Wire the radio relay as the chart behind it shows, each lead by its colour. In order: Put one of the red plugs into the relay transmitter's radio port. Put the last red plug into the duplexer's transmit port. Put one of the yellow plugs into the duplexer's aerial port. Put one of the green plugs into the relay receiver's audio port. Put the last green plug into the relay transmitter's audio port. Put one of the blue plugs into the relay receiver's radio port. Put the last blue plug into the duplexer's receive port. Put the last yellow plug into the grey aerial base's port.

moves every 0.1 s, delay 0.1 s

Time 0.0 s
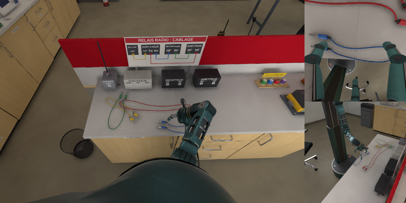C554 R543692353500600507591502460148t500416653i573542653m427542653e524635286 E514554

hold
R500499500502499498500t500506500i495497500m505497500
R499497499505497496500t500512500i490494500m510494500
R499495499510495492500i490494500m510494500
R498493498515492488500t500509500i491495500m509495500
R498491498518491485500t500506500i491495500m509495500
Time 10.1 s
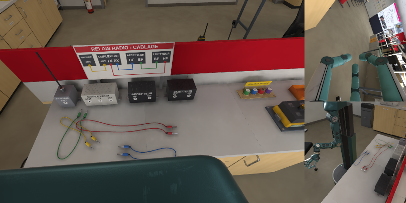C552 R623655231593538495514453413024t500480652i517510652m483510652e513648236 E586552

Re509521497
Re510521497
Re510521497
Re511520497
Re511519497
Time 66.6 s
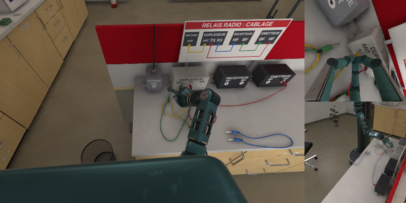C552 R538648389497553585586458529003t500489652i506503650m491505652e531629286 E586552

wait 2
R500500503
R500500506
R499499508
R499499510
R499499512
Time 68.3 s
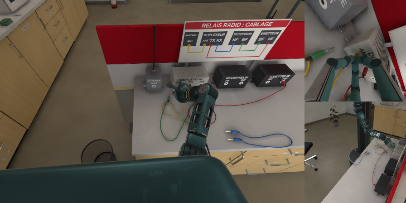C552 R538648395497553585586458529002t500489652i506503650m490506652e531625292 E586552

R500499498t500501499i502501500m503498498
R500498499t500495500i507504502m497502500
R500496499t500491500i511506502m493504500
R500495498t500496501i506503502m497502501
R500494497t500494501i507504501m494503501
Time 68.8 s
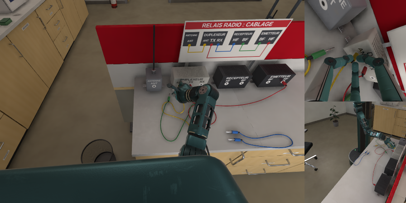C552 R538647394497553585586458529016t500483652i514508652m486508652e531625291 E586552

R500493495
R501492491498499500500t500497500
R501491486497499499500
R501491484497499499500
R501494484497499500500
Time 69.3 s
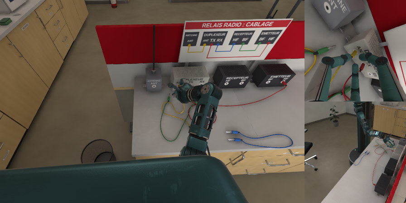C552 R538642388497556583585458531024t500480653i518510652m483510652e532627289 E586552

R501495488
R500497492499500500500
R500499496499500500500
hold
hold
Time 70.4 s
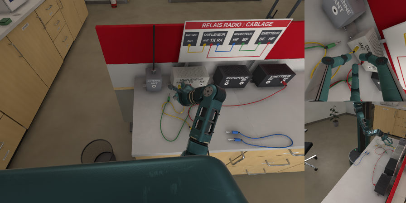C552 R536639379500558581587459529024t500480653i518510652m483510653e530630284 E586552

R467507471498509500500
R465511474498510500500
R468514481498509501500
R475515489499507501500
R486513498499505500500
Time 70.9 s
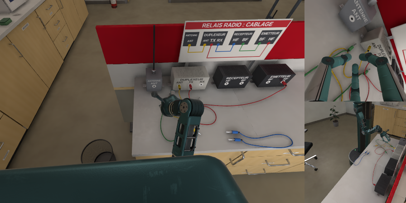C552 R520644368513561578590460516024t500480653i518510652m483510653e518640272 E586552

R496509504499503500500
R500505505
hold
hold
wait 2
R502502507
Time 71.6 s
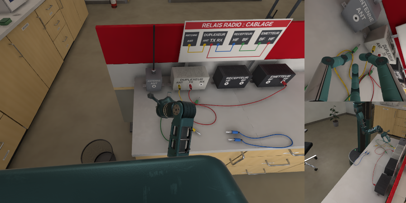C552 R519647369515562577591461514024t500480653i518510652m483510653e517640272 E586552

R503504516
R504507524501500500500
R505510528
R505513524501500500500
R503514516
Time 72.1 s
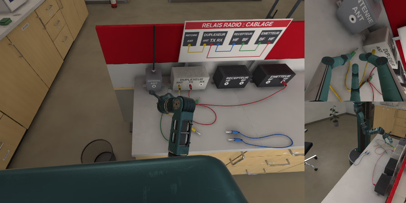C552 R521651380515561578591460514024t500480653i518510652m483510653e518636279 E586552

R501514508501500500500
R500511503
R500508500
R500505500t500503500i498499500m503499500
R501503500t500505500i496498500m504497500
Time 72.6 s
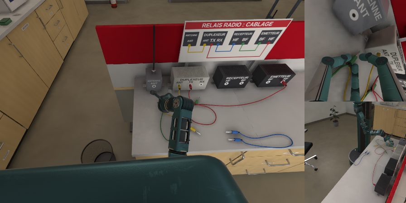C552 R521657383515560579591460513024t500480653i518510652m483510653e518636279 E586552

R501503500t500505500
Rt500505500i496498500m505497500
Rt500501500i499500500m501499500
Rt500503498i496498498m505497497
R500501500t500506497i493496496m509495495
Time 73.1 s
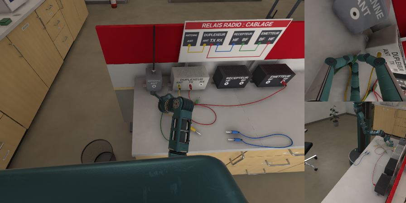C552 R522657383515560579591460513014t500485653i513508652m486508653e518636279 E586552

R500497500t500506497
R500490499i496498498m507496497
R500480500t500503499i501501501m504498498
R500472498i503502502
R500465492
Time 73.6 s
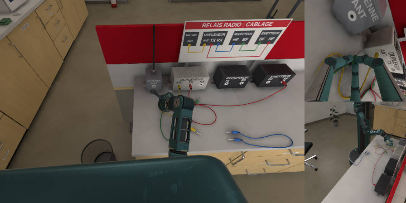C552 R522652383515560579591460513010t500485652i508505649m487508652e518635280 E586552

R501463484
R501472479
R501485480t500505498i499500500
R500494487i498499499m505497498
Ri499500499
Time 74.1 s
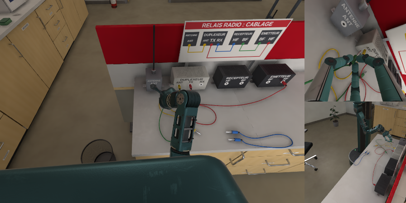C552 R522638374515560579591460513011t500485652i510506651m487508652e519636279 E586552

Rt500503498i501500500m504497498
hold
R500500500500501499500
R500498500500505500500
R499495500500510500500
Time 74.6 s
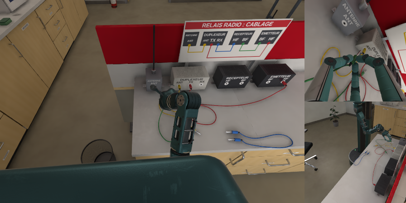C552 R522638374516560578591460512011t500485652i510506650m487508652e519636279 E586552

R498492501500517500500
R498490501500524500500
R497488501501527500500
R497488501501528500500
R498490501500529500500
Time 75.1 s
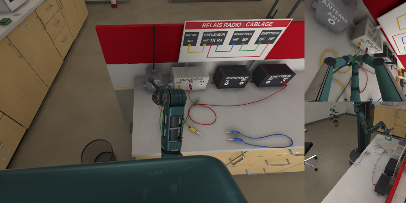C552 R522633374544560567589460477011t500485652i510506650m487508652e510634282 E586552

R499493501500529500500
R499500501500529500500
R499508502500529500500
R499512502500528499500
R499512502501528499500
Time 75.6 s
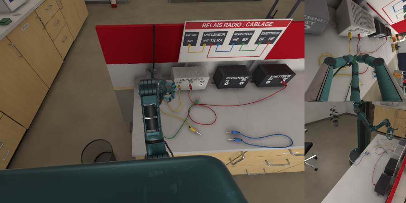C552 R522633374572560534565460435011t500485652i510506650m487508652e501628290 E586552

R499510501501525500500t500504499i499500500m505497498
R499508501500521500500t500505498i498499499m506496497
R500506501500515500500t500503499i500500501m504497498
R500504500501509500500i501500500m504497498
Rm504497498
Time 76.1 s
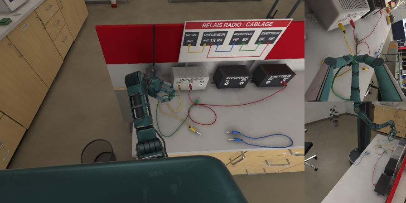C552 R522638374580559505535460415011t500485652i510506651m487508652e496621296 E586552

R500500500500501501500m504497498
hold
R501500500500500500500
hold
B506500500
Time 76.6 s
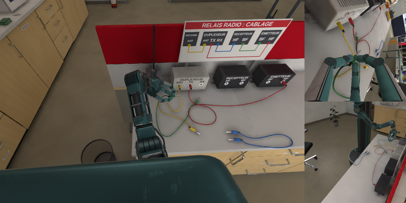C552 R522638374580560504534460415011t500485652i510506650m487508652e496621297 E586552

B517500499
B529500498
R504500500 B540500497
B550500496
B558500495
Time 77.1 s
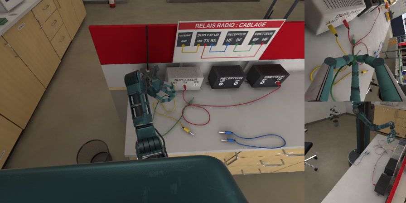C552 R522638374580560504534460415011t500485652i510506650m487508652e500621297 E586552

B563500495
B566500495
B566499495
R501500500 B564499494
B561500496
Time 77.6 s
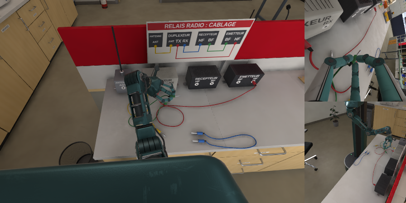C552 R522638374580560504534460415011t500485652i510506650m487508652e499621297 E586552

B555500498
Rm503497498 B547500497
Rm503497498 B537500497
Rm503497498 B526500498
Rm504496498 B514500499
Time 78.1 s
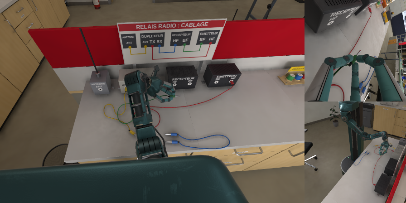C552 R522638374580560504534460415012t500485652i510506650m487508652e496621297 E586552

Rm504496498
Rm503496498
Rm503496498
Rm503496498
Rm503496498
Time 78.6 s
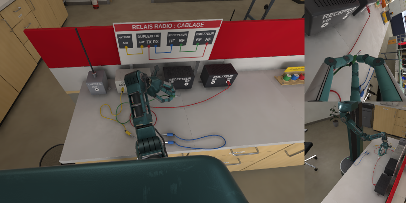C552 R522638374580560504534460415012t500485652i510506650m487508652e497621297 E586552

Rm503496498
Rm503496498
Rm503496498
Rm503496498
Rm503496498
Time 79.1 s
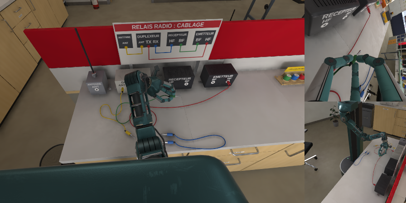C552 R522638374580560504534460415012t500485652i510506650m487508652e496621297 E586552

Rm503496498
Rm503496498
R500499500500499500500m503496498
R501496500500495500500m503496498
R504495499500490500500m503496498
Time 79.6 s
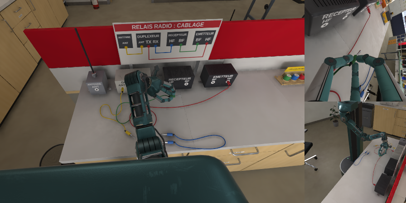C552 R522638374580560505535460415012t500485652i510506650m487508652e497622296 E586552

R511498499499483500500m503496498
R517502500499478501500m503496498
R520505501499475501500m503496498
R521506501500474500500m503496498
R521506501500474500500m503496498
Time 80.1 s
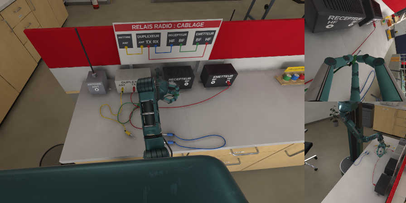C552 R529638375573561532563460434012t500485652i510506650m487508652e506631287 E586552

R521506501499474500500t500504498m503496498
R521507502499473500500m503496498
R521507502500473501500m503496498
R521507502500474501500m503496498
R521507504499474500500t500503499m503496498
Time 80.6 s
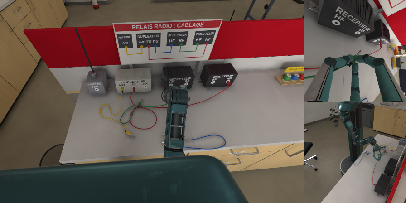C552 R540642376549561562587460471011t500485652i510506650m486508652e519635280 E586552

R521508505499473500500m503496498
R520507506499473500500i499500500m504496498
R518507509499474500500t500504498m505495497
R514507512500474501500t500505498i498499499m505495497
R508505514500477501500m504495497
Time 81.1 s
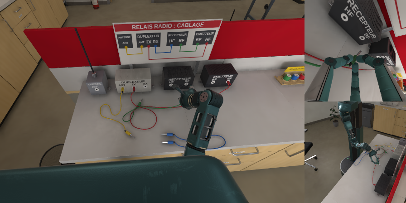C552 R549646380514562577590460516011t500485652i510506650m487508652e534629285 E586552

R504503513500481500500t500504498i501500500m503496498
R501502510500487500500t500503499m503496499
R499501506499492500500m503496499
R499500502m503496499
R500500500500499500500m503496498
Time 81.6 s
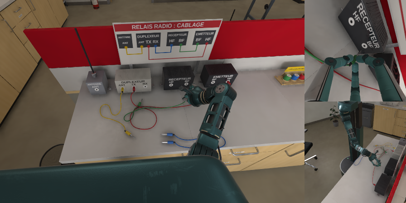C552 R550647386492563578583461539011t500485652i510506650m486508653e539621291 E586552

Rm503496497
Rm503496497
Rm503496498
Rm503496498
Rm503496498
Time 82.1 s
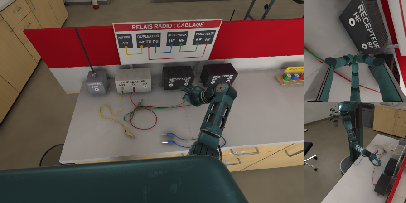C552 R550647386492562578583461540011t500485653i510506650m486508652e539621291 E586552

Rm503496498
R500500501m503496498
R500500504m503496498
R500500508500499500500m503496498
R499500511500498500500t500504498m503496498
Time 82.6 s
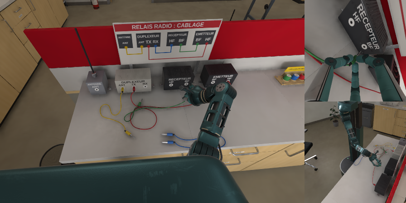C552 R550647387492562578583461540011t500485653i510506650m487508652e540620293 E586552

R499500511m503496499
R499499509m503496499
R499500507m503496498
R499499506m503496498
R500500506m503496498
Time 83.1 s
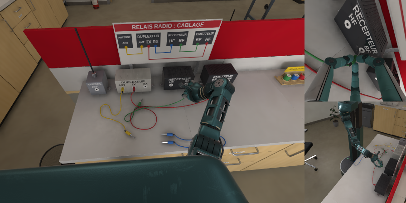C552 R549647392491562578583461541011t500486652i510506650m486508653e540616296 E586552

R500500506m503496498
R500500506m503496498
R499500504m503496498
R500500503m503496498
Rm504496498
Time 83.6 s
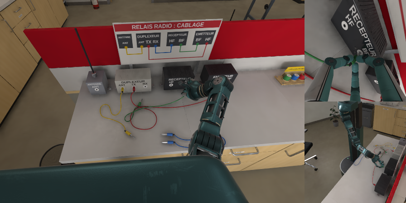C552 R549648395491563577583461541011t500486652i510506650m486508653e541613298 E586552

R500499501m504496498
Rm504496498
Rm504496498
R500501500502500500500t500502499m503497499
R500504499508500500500t500501500m501499500
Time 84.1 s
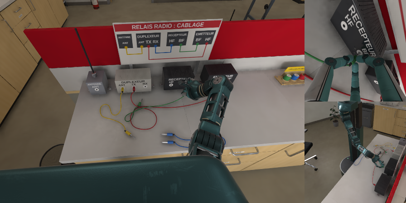C552 R549647395491562578583461541011t500486652i510506650m486508653e540614298 E586552

R500508498513501501500t500499500m499500500
R500509498516501502500t500498500i502501500m499501500
R501508498516501502500i501501500
R500508498516501501500
R500506498515502501500
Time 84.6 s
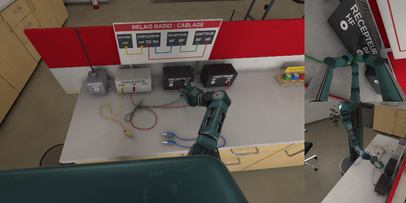C552 R549651394491538592584454528015t500484652i511507650m485509653e538625288 E586552

R500504498509501501500
Rt500503500i504502502m504498499
R500500501t500504501m505497500
R500500502t500504501
Rt500505500m505497500
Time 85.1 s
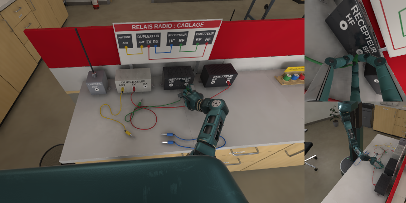C552 R549651394492531595585452523013t500486653i515509652m488507653e537627286 E586552

Rt500507497i492495497m508495496
Rt500513493i483490492m516491490
Rt500515492i481489490m518489488
Rt500517491i479488488m521488486
Rt500519489i477486485m524486483
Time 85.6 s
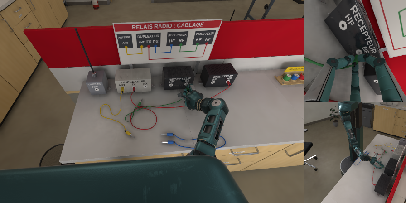C552 R549651395492531595585452523008t500489652i513508652m490506653e538627286 E586552

R500500501
R500500504
R499500507
R499500509t500520488i475486483m525486481
R499501511t500522486i473484480m527484478
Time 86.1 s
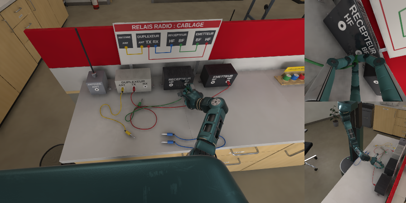C552 R549651397492531595585452523008t500489652i513508652m490506652e538625288 E586552

R499501512t500524484i470483477m530483475
R499500512t500525483i469482476m531482474
R499500514
R499501514
R499501512
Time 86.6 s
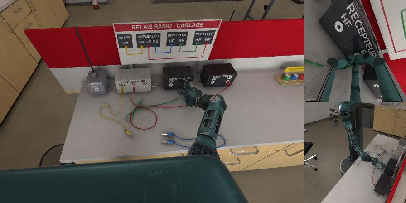C552 R549651401491531595585452523007t500490652i513507651m491505652e539622292 E586552

R499500510
R499501511
hold
hold
R500501504
R500501499t500524484i470483477m530483475
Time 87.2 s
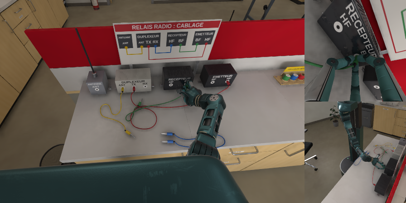C552 R549651402492531595585452523007t500490652i513507651m491505652e539622293 E586552

Rt500516490i478487485m521488484
Rt500498497i495497496m503499495
Rt500486501i508505501m488507500
R500500500t500484501i511506501m486508501
R500500498t500484502i512507502m485508502
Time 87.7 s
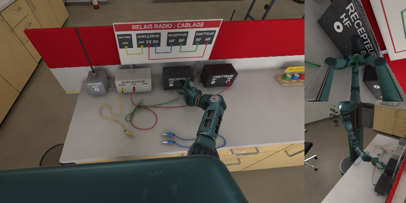C552 R549651400492531595585452523018t500483651i515509651m486508651e538622291 E586552

R501500497t500494500i507504501m493504501
R501499494t500499500i502501500m498501500
R501497491m501499500
R501495487i499499500
R501492485t500501500
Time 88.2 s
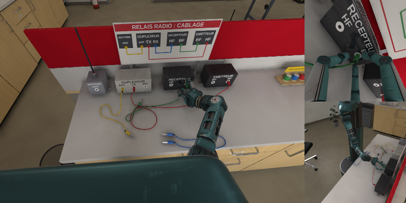C552 R549650396492531595585452523038t500473652i524514652m477514652e538626287 E586552

R501488485
R501486487
R501489491
R501492495
R500496498
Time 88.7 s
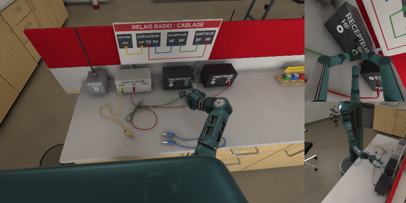C552 R550645390492531595585452523036t500474652i523513652m477513652e537629283 E586552

hold
hold
hold
hold
R500495495499501500500t500504500i496498500m504498500
R496490489497503500500
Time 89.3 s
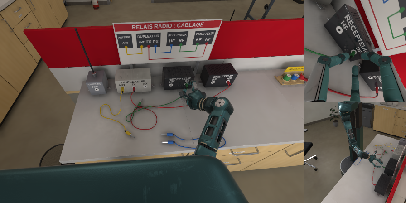C552 R549643389492532595585452523035t500475652i523513652m477513652e537629282 E586552

R482488483493505501500t500504500i496498500m504498500
R466488481491506501500i497498499m503498499
R454491481490507501500t500510496i487493494m513492494
R449495483489507501500t500502499i497498499m504498499
R448498485489507502500t500510496i487493494m513492494
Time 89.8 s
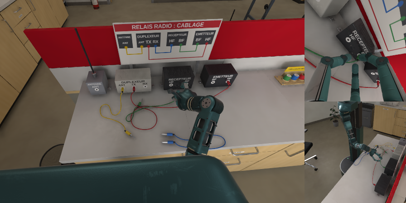C552 R532639380502547589588457520013t500484650i513507649m488507649e526636278 E586552

R449498487489508502500t500496502i505503503m495503503
R449498487489508502500i505503503
R448499487489508502500t500494503
R448500487489507502500
R449499487489507501500
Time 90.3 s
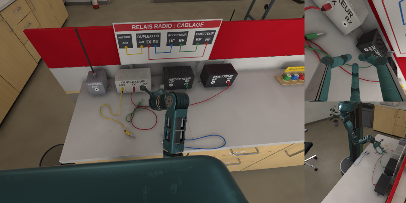C552 R504639373512563576592464515023t500480652i517510652m483510652e512636279 E586552

R449500488489507501500
R450501489489507502500
R455504492490507502500
R464507496492506501500
R479509502494504501500
